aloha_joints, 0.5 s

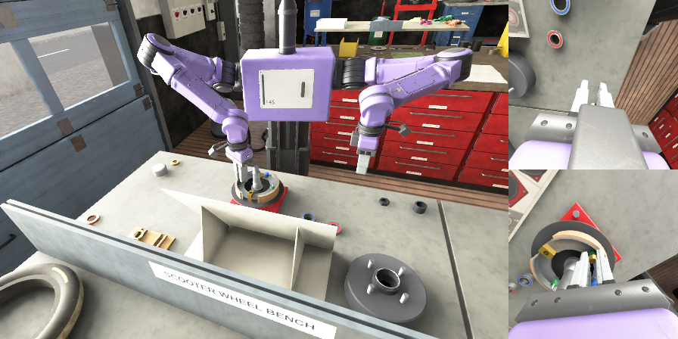R joints 130 36 40 129 -60 -63 -45, 371 -144 96, 0 0 -100, -68 -73 0, 15. L joints 121 69 61 127 -50 -101 -17, 399 250 173, 0 0 -100, -97 23 0, 21. Torso joints 821. Base. Camera 1104 50 672, -79 -16 -59, -15 99 -7
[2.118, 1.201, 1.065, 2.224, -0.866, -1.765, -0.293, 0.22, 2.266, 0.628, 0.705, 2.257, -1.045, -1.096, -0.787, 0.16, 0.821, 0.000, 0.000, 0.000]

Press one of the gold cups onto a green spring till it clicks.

[2.120, 1.202, 1.066, 2.224, -0.863, -1.767, -0.292, 0.22, 2.276, 0.629, 0.706, 2.260, -1.033, -1.100, -0.791, 0.00, 0.821, 0.000, 0.000, 0.000]
